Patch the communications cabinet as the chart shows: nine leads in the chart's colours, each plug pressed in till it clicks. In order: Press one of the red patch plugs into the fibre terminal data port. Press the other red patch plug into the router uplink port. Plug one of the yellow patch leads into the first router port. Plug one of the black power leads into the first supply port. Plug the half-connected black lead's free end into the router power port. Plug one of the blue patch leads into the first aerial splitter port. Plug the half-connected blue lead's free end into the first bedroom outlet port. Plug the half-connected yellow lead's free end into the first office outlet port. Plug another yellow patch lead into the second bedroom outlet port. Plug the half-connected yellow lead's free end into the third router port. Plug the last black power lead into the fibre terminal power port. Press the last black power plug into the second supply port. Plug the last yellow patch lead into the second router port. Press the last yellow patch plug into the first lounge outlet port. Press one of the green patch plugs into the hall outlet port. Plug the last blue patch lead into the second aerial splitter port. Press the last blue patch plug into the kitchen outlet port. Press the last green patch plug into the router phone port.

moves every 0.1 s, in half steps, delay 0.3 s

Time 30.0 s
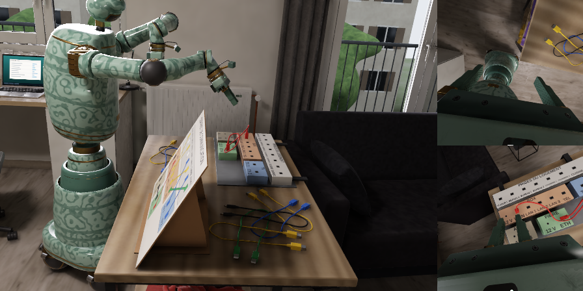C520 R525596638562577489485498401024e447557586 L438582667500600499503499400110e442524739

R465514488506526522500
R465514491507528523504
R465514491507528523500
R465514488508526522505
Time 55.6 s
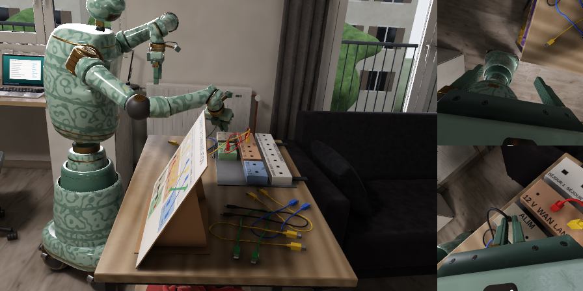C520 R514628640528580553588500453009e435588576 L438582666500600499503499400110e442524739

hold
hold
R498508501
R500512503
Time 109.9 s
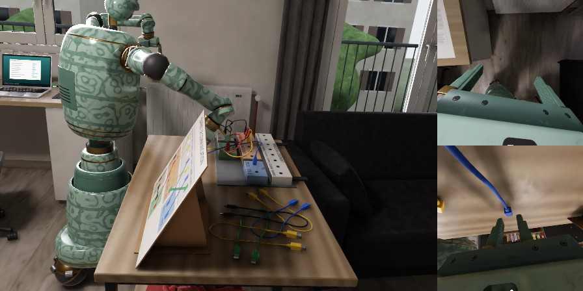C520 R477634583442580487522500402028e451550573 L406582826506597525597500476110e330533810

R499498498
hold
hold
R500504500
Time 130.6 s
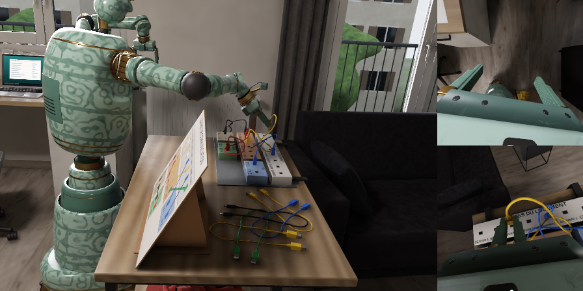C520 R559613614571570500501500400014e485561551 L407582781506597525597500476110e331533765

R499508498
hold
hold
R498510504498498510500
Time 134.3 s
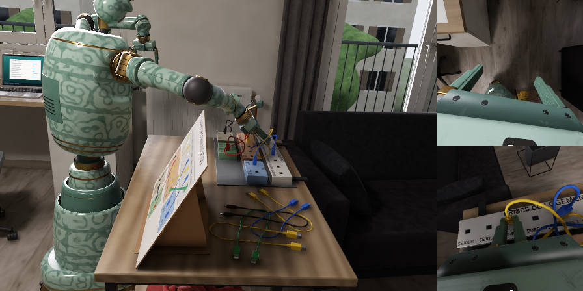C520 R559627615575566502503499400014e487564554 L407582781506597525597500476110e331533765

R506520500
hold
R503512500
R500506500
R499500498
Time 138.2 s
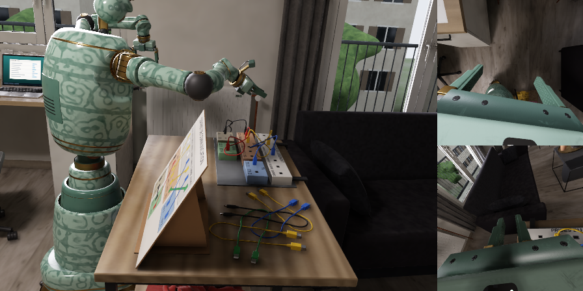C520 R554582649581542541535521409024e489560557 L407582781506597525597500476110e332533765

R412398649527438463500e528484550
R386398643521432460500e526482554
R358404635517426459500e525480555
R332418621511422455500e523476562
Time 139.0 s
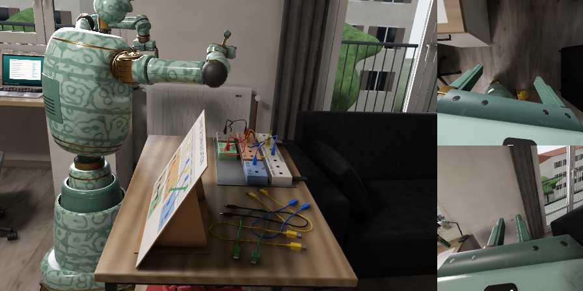C520 R505544709511492599599498489024e501552582 L407582781506597525597500476110e332533765

R327556506470424438500e498452568
R354582485463430434500e494448569
R391598470456438432500e486440566
R429602456451448429500e479436564
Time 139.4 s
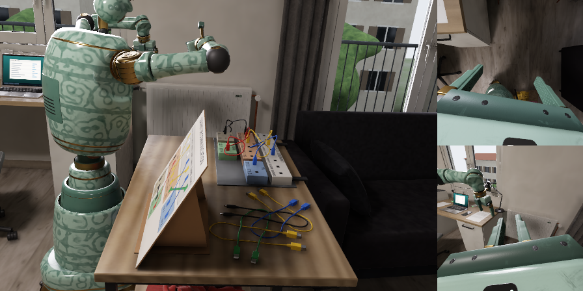C520 R464549717454515587579461548024e502542597 L407583781506597525597500476110e332533765

R471602448450458427500e473438561
R509590450450468424500e467434556
R537572449450478424500e462438554
R558548451453490425500e458442550
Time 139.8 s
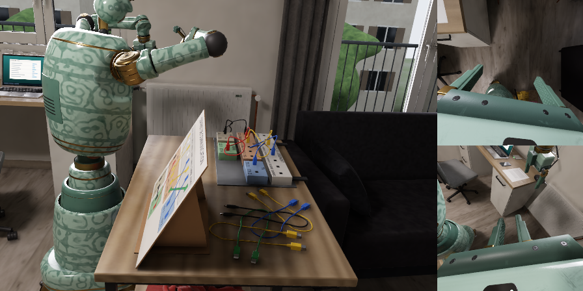C520 R448568710445562556534455583024e499533607 L407582781506597525597500476110e332533765

R572526455458498425500e455442545
R581504459462504427500e452446542
R580482464466510431500e449450539
R573466471473514436500e451456535
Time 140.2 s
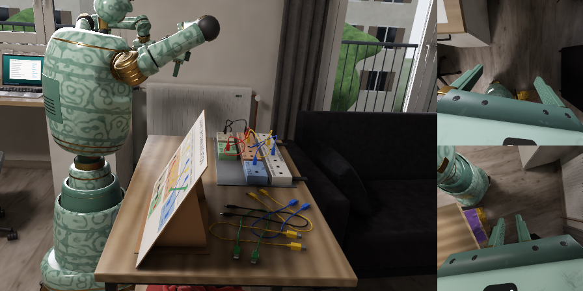C520 R460582698492598518501482598024e489517621 L407582781506597525597500476110e332533765

R563456474479516439500e453460531
R552450478485518444500e453464528
R541450480489518451500e459472523
R531450484492516457500e463476519
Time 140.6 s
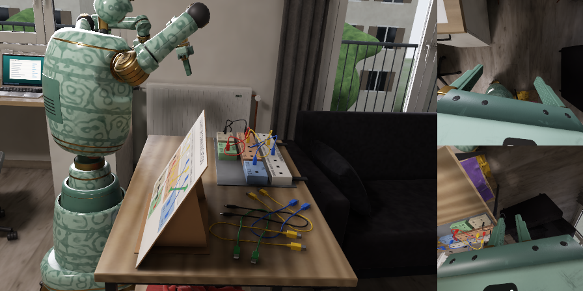C520 R476576691540592495508502600024e479508628 L407582781506597525597500476110e332533765

R524454487495514464500e466480516
R516460488498512470500e472484514
R511470491500510476500e478488511
R508478493500508484500e484492509
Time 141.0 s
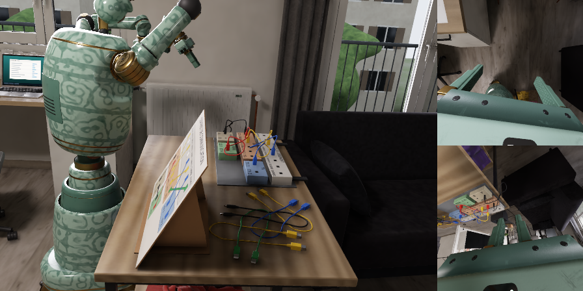C520 R483565688565574484521503598024e471502631 L407583781506597525597500476110e332533765

R505488496499504490500
R502494499
hold
hold
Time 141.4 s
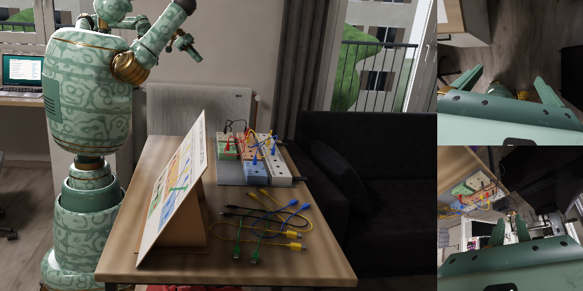C520 R485560686574565480527500596024e468500633 L407583781506597525597500476110e332533765

hold
B499499500
B497497500
B495495500
B492493500
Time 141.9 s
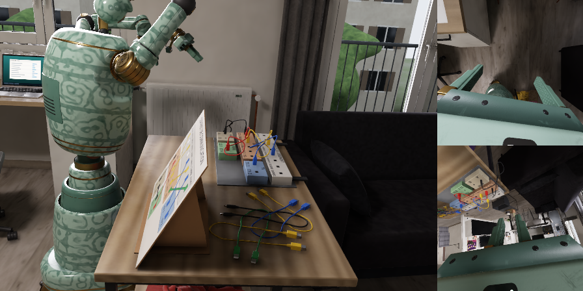C520 R485560686574564480527500596024e467500633 L407583781506597525597500476110e331533765

B489490500
B487486500
B484484501
B481481501
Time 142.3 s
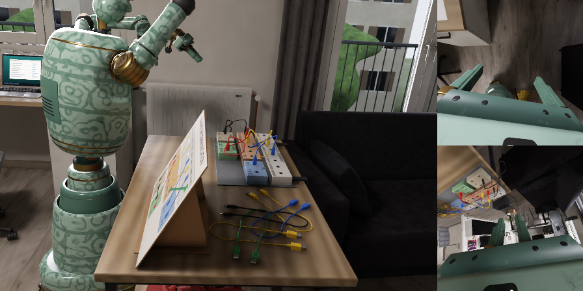C520 R485560682574564480527500596024e467500628 L407583777506597525597500476110e331533760

B479479500
B476476500
B474474501
B471472501
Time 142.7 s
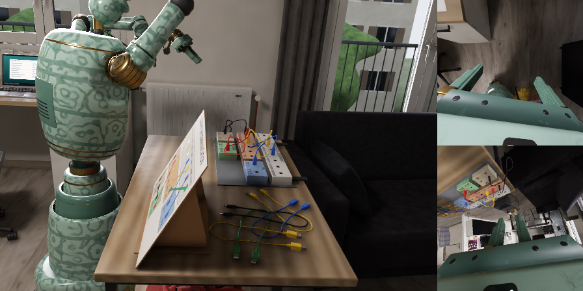C520 R484560670574564480526500596024e466500616 L406583765506597525597500476110e330533749

B469470500
B467467500
B465465501
B463464501
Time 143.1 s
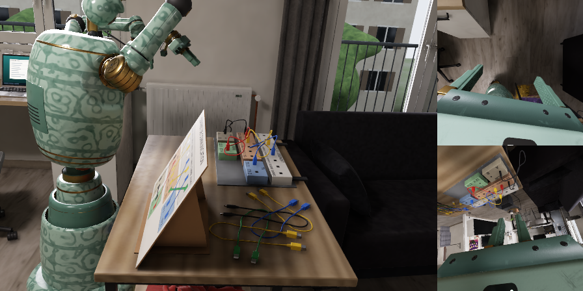C520 R483560653574564480526500596024e465500599 L404583747506597525597500477110e329533731

B461462501
B461462501
B459460501
B458459501
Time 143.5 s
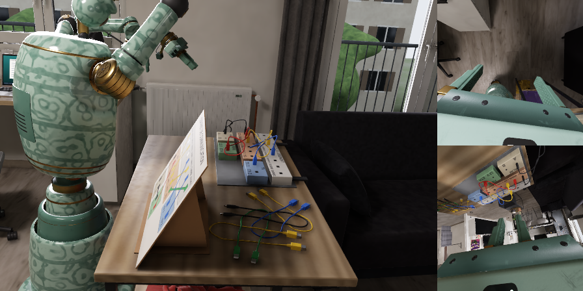C520 R481560630574564480526500597024e464500577 L403582725506597525597500477110e327533708

B458458501
B457457501
B456456501
B455456501
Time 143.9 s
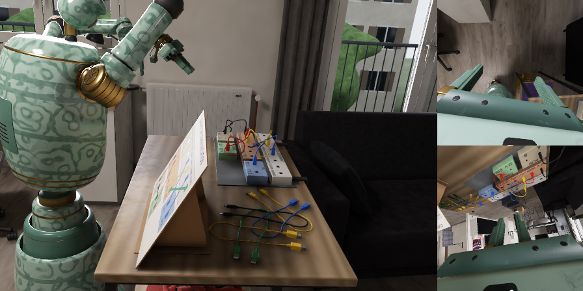C520 R479560604574564480526500597024e462500551 L400582699506597525597500477110e325533682

B454456501
B455456500
B455455501
B456457501
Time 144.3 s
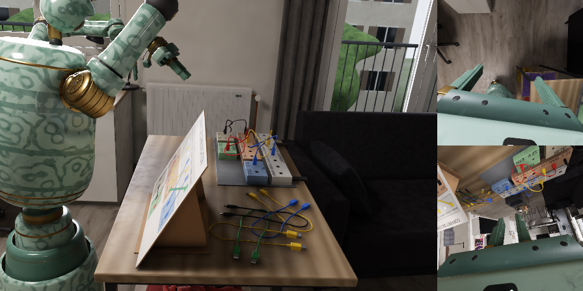C520 R477560577574564481525500597024e460500523 L398582671506597525597500477110e323533654

B456457501
B457457501
B457458501
B459459501
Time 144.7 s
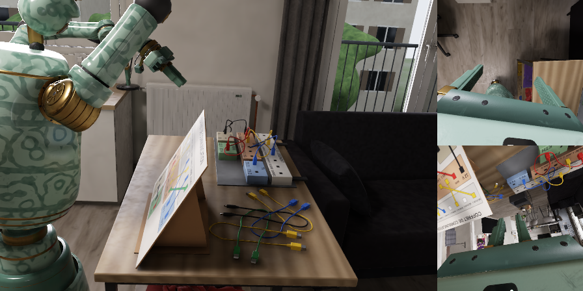C520 R476560549574564481525500597024e459500496 L396582643506597525597500478110e321533626

B460460501
B461462500
B463464500
B465466501
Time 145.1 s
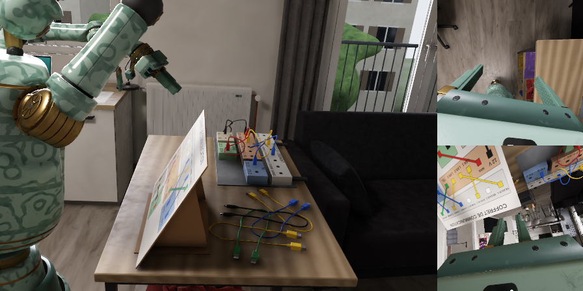C520 R474560526574564481525500597024e458500476 L395582620506597525598500478110e320533606

B466466501
B469469501
B470471501
B472473500
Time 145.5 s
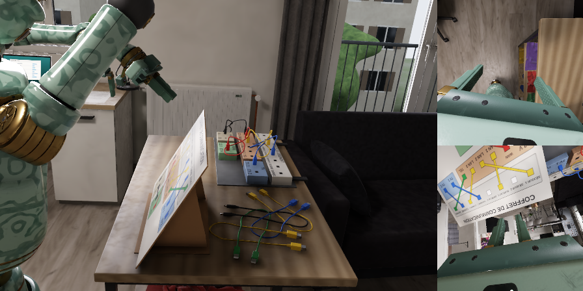C520 R473560501574564481525500597024e456500448 L393582595506597525598500478110e318533578

B475475500
B477477501
B479480501
B483483500
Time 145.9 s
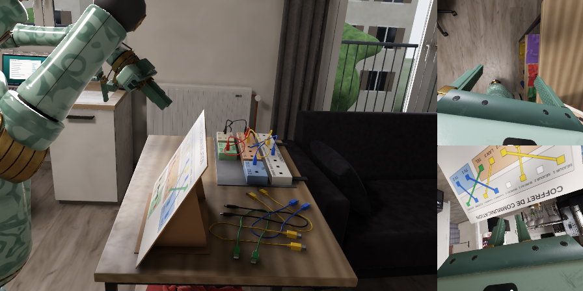C520 R472560484574564481525500597024e455500431 L392582577506597525598500478110e317533560

B486485500
B488488500
B490491500
B493494500
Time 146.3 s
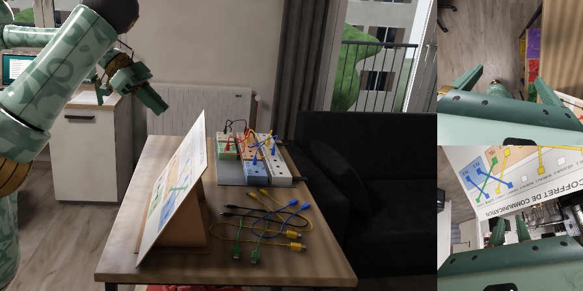C520 R471560473574564481524500597024e455500420 L391582566506597525598500478110e316533549

B496496500
B499498501
B500497503
B499493506
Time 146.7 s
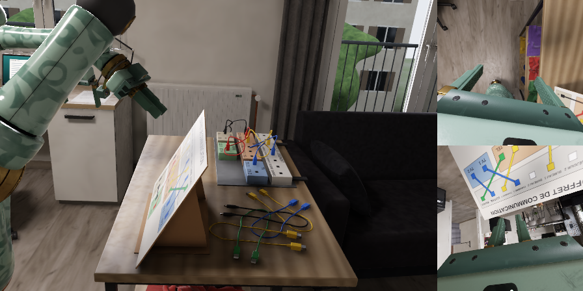C520 R471560469574564481524500597024e454500415 L391582562506597525598500478110e316533544

B498488509
B497483513
B496479517
B496475520
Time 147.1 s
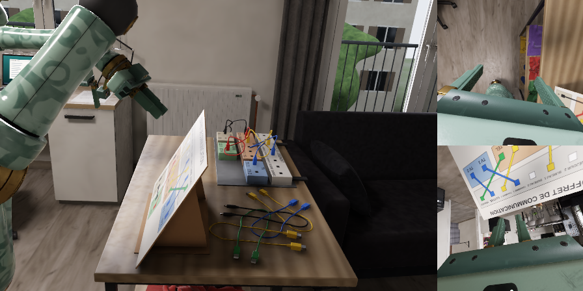C520 R472560468575564483523500597024e456500414 L390583560505597525598500480110e315533541

B496471523
B495466526
B494463529
B493459532
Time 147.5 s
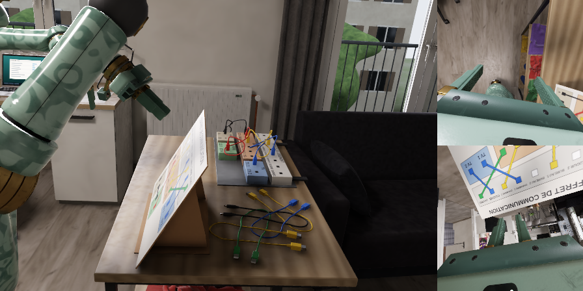C520 R474560466576564487517500599024e462500411 L387583553504597525599500486110e314533529

B493455535
B493452537
B492450539
B492447542
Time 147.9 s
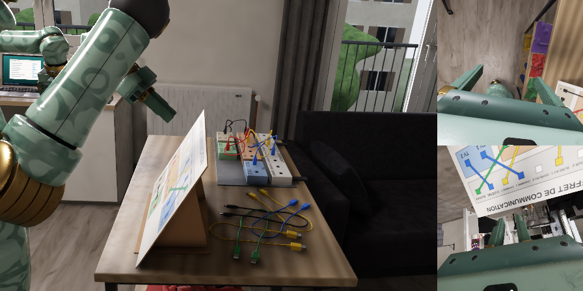C520 R479560462577564495507500600024e472500406 L384583540501597526600500496110e313533509

B492445543
B492443545
B492441546
B491439547
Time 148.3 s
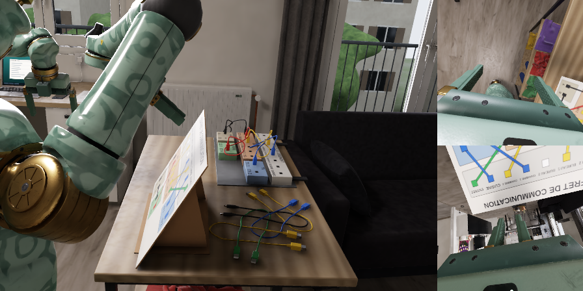C520 R486560458577564504494500600024e486500402 L381582523498597526600500509110e315533484

B491438548
B491436550
B491437549
B492438548
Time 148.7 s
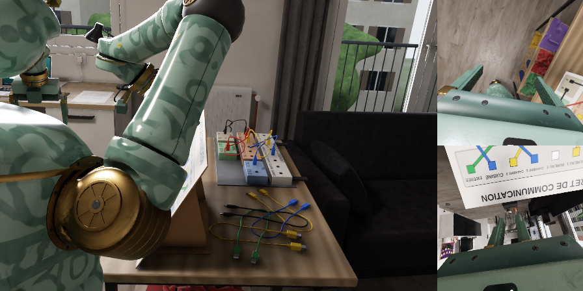C520 R494560455575564515480500598024e502500399 L381582504494597525597500523110e321533455

B492437549
B491438549
B491438549
B491440547
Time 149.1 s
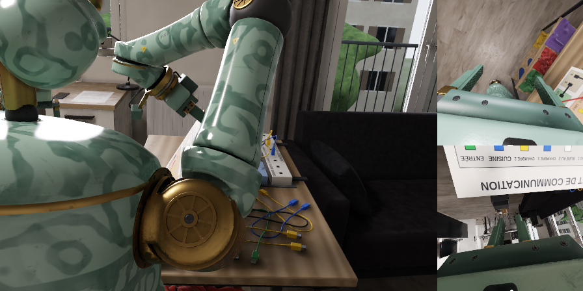C520 R503560453572564527465500594024e520500399 L384583484491597524593500537110e332533427

B492441545
B492443544
B492446543
B492447542
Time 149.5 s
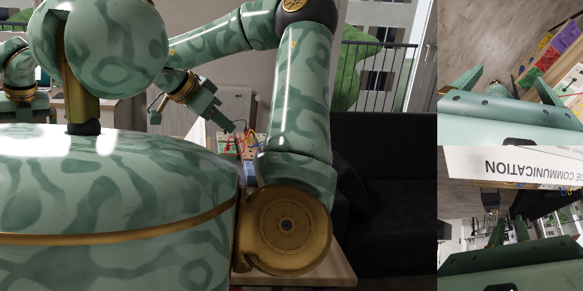C520 R512560452567564537452500588024e536500401 L390582465487597522586500551110e346533401

B493450539
B493453536
B493457534
B494460532
